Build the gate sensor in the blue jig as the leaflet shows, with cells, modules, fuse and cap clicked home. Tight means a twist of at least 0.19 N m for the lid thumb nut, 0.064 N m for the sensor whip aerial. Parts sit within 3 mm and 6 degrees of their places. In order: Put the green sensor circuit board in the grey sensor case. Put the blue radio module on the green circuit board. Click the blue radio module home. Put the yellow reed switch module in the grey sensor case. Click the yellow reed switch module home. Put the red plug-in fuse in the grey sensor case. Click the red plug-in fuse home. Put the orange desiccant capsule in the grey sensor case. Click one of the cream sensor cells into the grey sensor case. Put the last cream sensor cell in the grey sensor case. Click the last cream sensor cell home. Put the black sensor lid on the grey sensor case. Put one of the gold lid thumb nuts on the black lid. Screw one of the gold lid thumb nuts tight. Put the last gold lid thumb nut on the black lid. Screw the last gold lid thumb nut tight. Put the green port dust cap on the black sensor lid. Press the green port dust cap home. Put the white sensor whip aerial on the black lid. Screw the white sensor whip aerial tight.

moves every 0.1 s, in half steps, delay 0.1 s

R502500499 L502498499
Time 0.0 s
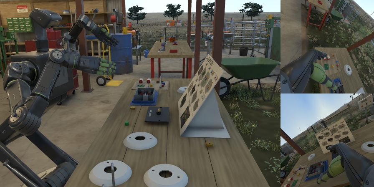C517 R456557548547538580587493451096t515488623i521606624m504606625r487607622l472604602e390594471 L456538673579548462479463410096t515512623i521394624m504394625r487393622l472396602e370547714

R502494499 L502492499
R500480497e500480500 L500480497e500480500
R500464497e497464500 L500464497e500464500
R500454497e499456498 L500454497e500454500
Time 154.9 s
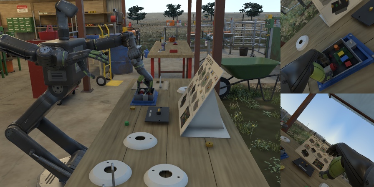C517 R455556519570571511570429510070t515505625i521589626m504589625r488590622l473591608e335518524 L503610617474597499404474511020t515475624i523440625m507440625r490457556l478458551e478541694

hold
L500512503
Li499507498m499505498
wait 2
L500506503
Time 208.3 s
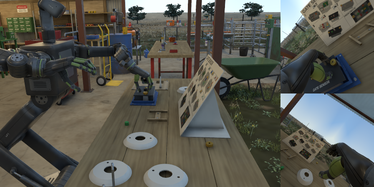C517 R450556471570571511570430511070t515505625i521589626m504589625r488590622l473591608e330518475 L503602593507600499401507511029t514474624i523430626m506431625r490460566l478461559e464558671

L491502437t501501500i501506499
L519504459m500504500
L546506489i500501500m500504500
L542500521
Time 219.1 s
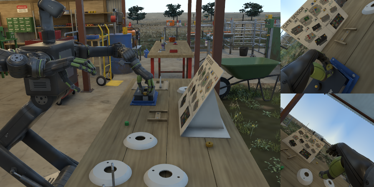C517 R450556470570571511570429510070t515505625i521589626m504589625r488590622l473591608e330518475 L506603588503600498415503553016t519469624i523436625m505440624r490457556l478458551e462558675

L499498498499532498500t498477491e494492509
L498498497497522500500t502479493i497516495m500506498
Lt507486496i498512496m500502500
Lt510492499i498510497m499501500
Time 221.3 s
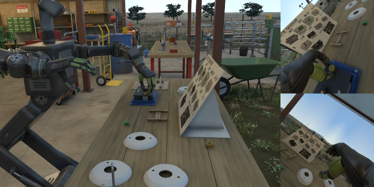C517 R450556470570571511570429510070t515505625i521589626m504589625r488590622l473591608e330518475 L507601588505600496429506570028t515475625i523433626m506432625r490459564l478460558e461556677

Lt499497500r500501501l500501501
hold
L496502501501500502500
L490508500501500504500
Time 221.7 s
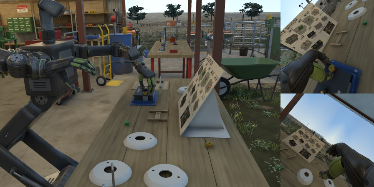C517 R450556470570571511570430510070t515505625i521589626m504589625r488590622l473591608e330518475 L507601588505600497429506570028t515475625i523433626m506432625r490460566l478461560e461556677

L490510500501500504500
hold
L498500501
hold
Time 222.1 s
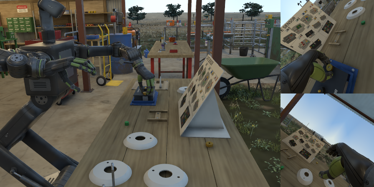C517 R450556470570571511570430510070t515505625i521589626m504589625r488590622l473591608e330518475 L506603588502600497429504570027t515475625i523433626m506432625r490460566l478461560e461557677

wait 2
L501500502500498500500
L501498502500486500500
L500498500500472500500
L500498500500468500500
L500500500500466500500
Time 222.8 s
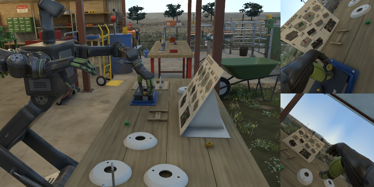C517 R450556470570571511570430510070t515505625i521589626m504589625r488590622l473591608e330518475 L506603588503600498422504563027t515475625i523433626m506432625r490460566l478461560e461557676

L501500502500466500500
L501500502500466500500
L500498500500466500500
L500498500500468500500
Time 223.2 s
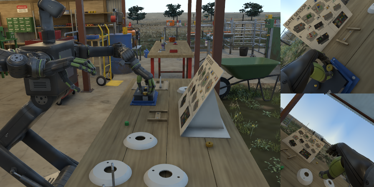C517 R450556470570571511570430510070t515505625i521589626m504589625r488590622l473591608e330518475 L506603588503600499408504538027t515475625i523433626m506432625r490460566l478461560e464558671

L500500500500468500500e512494479
L501500502500466500500
L501498502500466500500
L500502503500468500500
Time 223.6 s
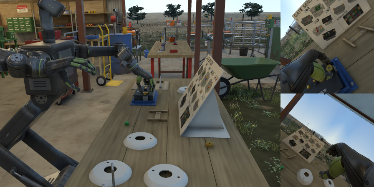C517 R450556470570571511570430511070t515505625i521589626m504589625r488590622l473591608e330518475 L506603588504600499401504514027t515475625i523433626m506432625r490460566l478461560e467557666

L501500502500468500500
L500498500498468501500
L500498500500480500500
hold
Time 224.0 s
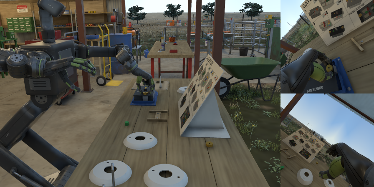C517 R450556470570571511570429510070t515505625i521589626m504589625r488590622l473591608e330518475 L506603587504600500401504491027t515475625i523433626m506432625r490460566l478461560e469558661

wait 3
Lt500499499
hold
hold
Lt500498500
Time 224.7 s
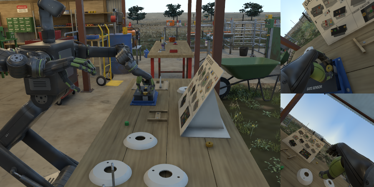C517 R450556470570571511570430510070t515505625i521589626m504589625r488590622l473591608e330518475 L506603587504600500401504490027t515475624i523433626m506432625r490460566l478461560e469558660

hold
Lt500501500i500505500m500505500
Lt501488497i499507498m500506498r500500499l501500499
L500500503500500503500t503470489i498516495m499514494r500500497l501499498
Lt506455478i497521491m499519490l501500497
L500498503500500500500t505460479m499517491r500500497l501500497
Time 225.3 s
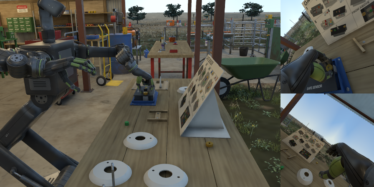C517 R450556470570571511570430510070t515505625i521589626m504589625r488590622l473591608e330518475 L505603587503600500401503490017t515470623i523437625m506438623r490460564l479461558e469558661

Lt506460480i497523491m500517492r500500497l501500498
Lt506464483i497522491m500516493r500500497l501500498
Lt505471488i498517494m501512495r500500497l500500498
Lt503479492i499512496m500508497r500500497l500500498
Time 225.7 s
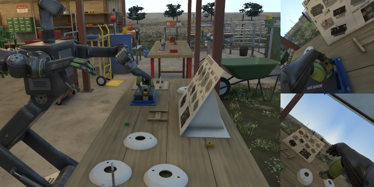C517 R450556470570571511570429510070t515505625i521589626m504589625r488590622l473591608e330518475 L505603588503600500401503490016t515469623i523437625m505439624r490460561l480461555e469558661

Lt502486496i500508498m500503499l500500498
Lt501489497i499507498m500502499r500499497l500499498
Lt501489497i498508497l500499498
L502500499t502484495i498511496m500505498
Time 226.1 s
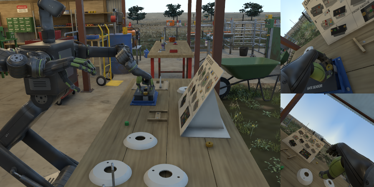C517 R450556470570571511570429510070t515505625i521589626m504589625r488590622l473591608e330518475 L505603588503600500401503490018t515470624i524437625m506438624r491460558l479460553e469558661

Lt503478493i498513496m500508497r499499499l500499499
Lt504474490i498514495m500509496
L500498500t505468487i497517494m500512495r499498499
Lt505465484i497519492m499513493l500499500
Lt506463482i496521491m499515492
Lt506464483i497520492m499514493
Lt506466484m500513494
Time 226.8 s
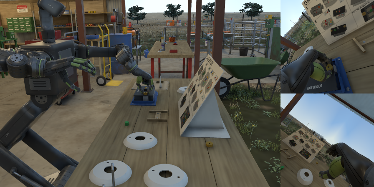C517 R450556470570571511570429510070t515505625i521589626m504589625r488590622l473591608e330518475 L505603587503600501401503490016t514469623i524437625m505439624r490457556l478458551e469558660

Lt506468486i498519493m501512495
Lt506470487i497518493m501511495
L502498499500502500500t506473489i496516494m501509496
L500498497500514500500t505475490m500508496
L500498497499528498500t504476491i497515495m500507497e492490526
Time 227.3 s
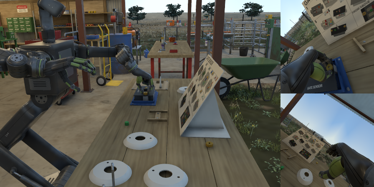C517 R450556470570571511570429511070t515505625i521589626m504589625r488590622l473591608e330518475 L505603588503600501400503491016t515469624i524437625m506439624r490457556l478458551e469558661

L500498497497534500500t504477492i498515495
L499498498498534501500t503477492
L500498497500536500500t501477492
L499498496499536498500
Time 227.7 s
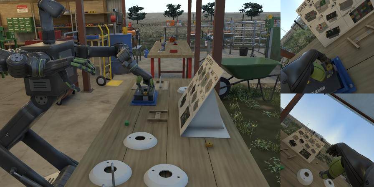C517 R450556471570571511570429511070t515505625i521589626m504589625r488590622l473591608e330518475 L506603588503600500401503511017t518470624i524436625m506440624r490457556l478458551e467557666

L498498497499536498500t498476491i498516494m500505498
L496498495498536501500t497475490i498517494
L498498494498536501500
L498498494499534498500t495475490i497518493
